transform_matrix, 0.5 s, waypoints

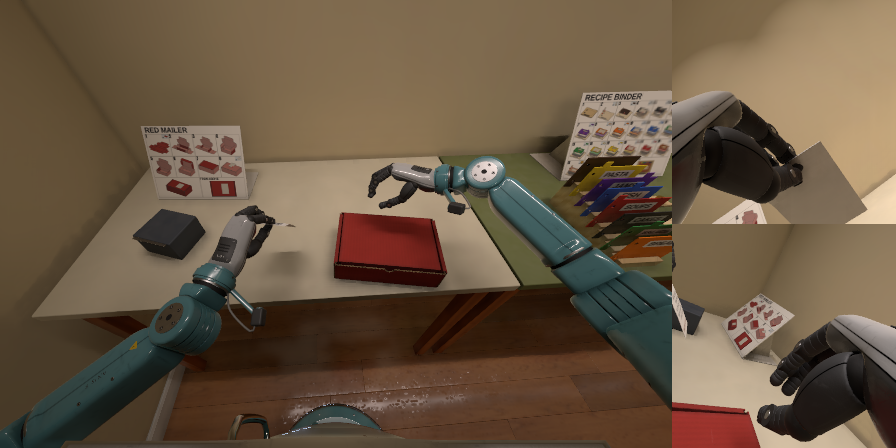R 573 -105 178, 6 57 -82, 56 66 50, 22, tips 15 28 124, 21 65 125, 4 65 125. L 466 141 201, 81 -26 -53, -53 7 -84, 0, tips 15 -43 123, 21 -52 125, 1 -52 124. Base. Head 0 48. Camera 138 0 566, 67 0 -74, 0 -100 0
right matrix: -0.823 0.565 0.055 0.573 0.491 0.660 0.569 -0.105 0.284 0.495 -0.821 0.178; gripper: 0.022; thumb: 0.015 0.028 0.124; index: 0.021 0.065 0.125; middle: 0.004 0.065 0.125
left matrix: -0.259 -0.530 0.808 0.466 -0.963 0.074 -0.260 0.141 0.078 -0.845 -0.530 0.201; gripper: 0.000; thumb: 0.015 -0.043 0.123; index: 0.021 -0.052 0.125; middle: 0.001 -0.052 0.124
base: 0.000 0.000 0.000
head: -0.001 0.837

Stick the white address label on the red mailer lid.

right matrix: -0.824 0.564 0.056 0.573 0.491 0.660 0.569 -0.105 0.285 0.496 -0.820 0.178; middle: 0.004 0.065 0.126
left matrix: -0.186 -0.411 0.893 0.489 -0.981 0.019 -0.195 0.015 0.064 -0.912 -0.406 0.192; thumb: 0.018 -0.074 0.105; index: 0.019 -0.025 0.109; middle: 0.005 -0.039 0.116
head: -0.003 0.839
